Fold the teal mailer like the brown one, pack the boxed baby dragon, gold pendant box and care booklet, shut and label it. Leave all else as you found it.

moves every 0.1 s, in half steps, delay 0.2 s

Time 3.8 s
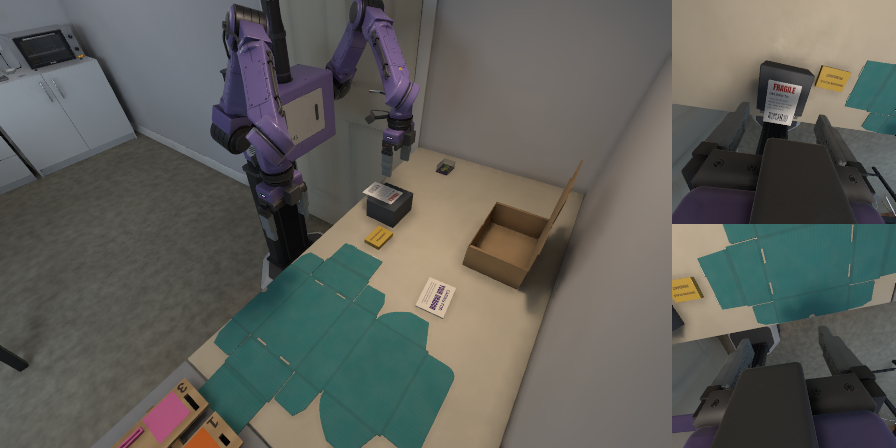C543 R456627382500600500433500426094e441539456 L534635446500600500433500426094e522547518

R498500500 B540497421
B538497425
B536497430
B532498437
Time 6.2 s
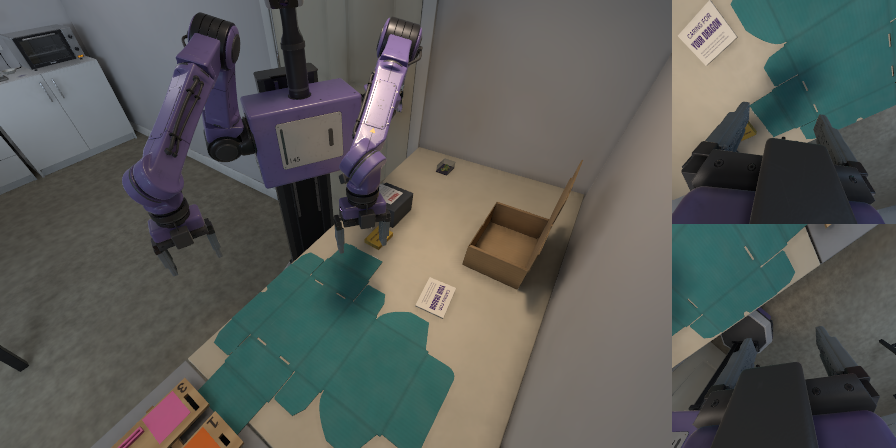C543 R413633363500600499417499444087e430539436 L503642376498599490401496484094e531551452

R524540507498450500496e490500492 L460554444476542504500
R524540507498450500500e491500490 L458554444477544506500
R525540509498450499500e489500488 L458554444475544506500
R525540509498450499500 L460554444474542504500
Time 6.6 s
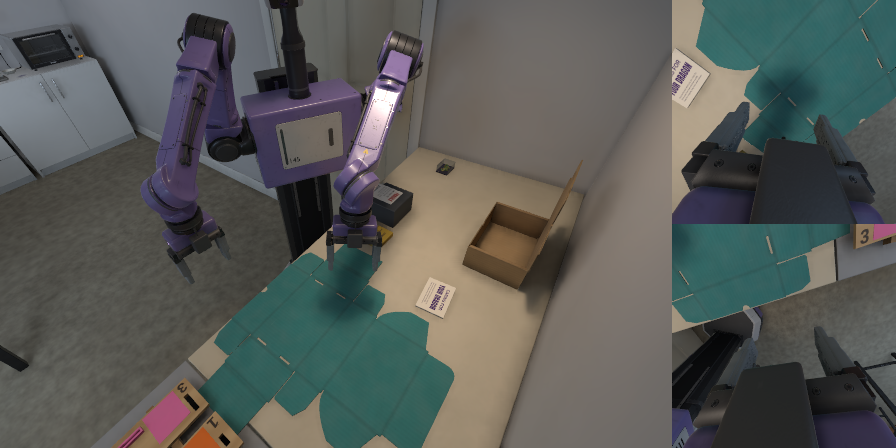C543 R417640364500600498436498423083e428539435 L497651367492597479401494508094e531558446

R524540507498450499495 L460554444474542504500
R522542507498450500500 L458554444476542504500
R524542507498450500500 L458554444476542504500
R524542507498450500500 L460554446476542504500
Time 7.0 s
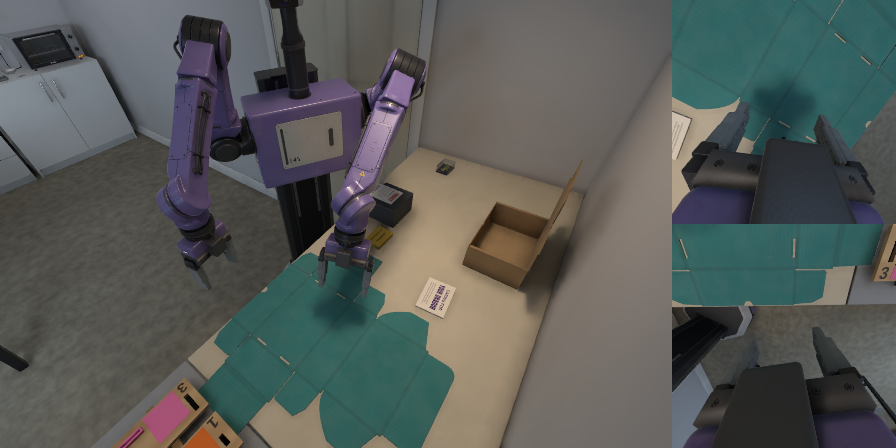C543 R421646365501600497461498408078e425539432 L491660358483594469406494533094e533567439

R525540509498450500496 L463556449476540504500
R525540509498450500500 L469572458481534505500
R525540509498452500500 L476586469484524504500
R524540507498452500500 L485584481490514502500
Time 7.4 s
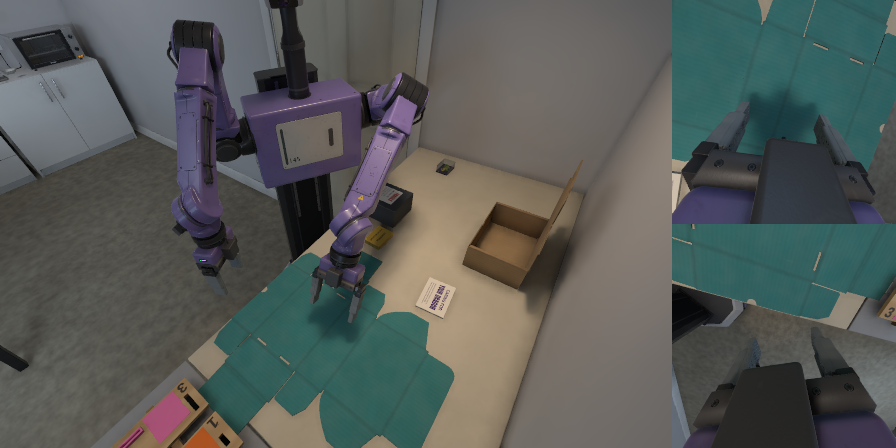C543 R425653366501600496488497401074e423540428 L484669350474589463416498554094e534579433

R524540507498450499495 L494568491
R522540507498450499500 L497540497
R523540509498450499500e492514473
R521544503498450500500e495516472
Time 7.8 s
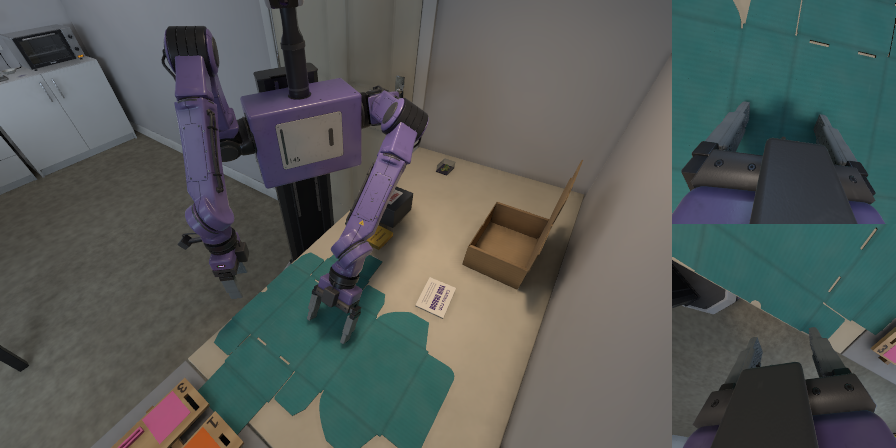C543 R429660368502600496516496401069e420542424 L482680346469586460421500561094e534588430

R521546501498450500496
R516546500498450500500
R515546501498452500500
R512546499498452500500
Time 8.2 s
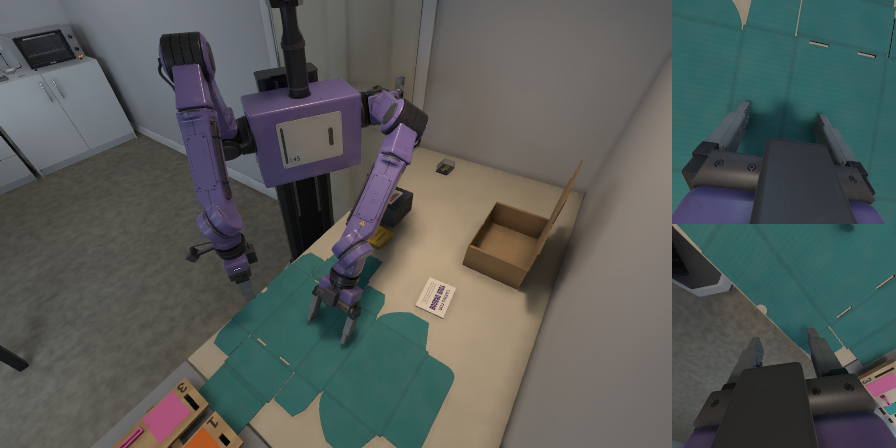C543 R432666369504600495543494410065e419544419 L482680346469586459421500561094e534588430

R510546498498452500495
R505548497498450500500
R503546497498452500500
R501534496500466500500
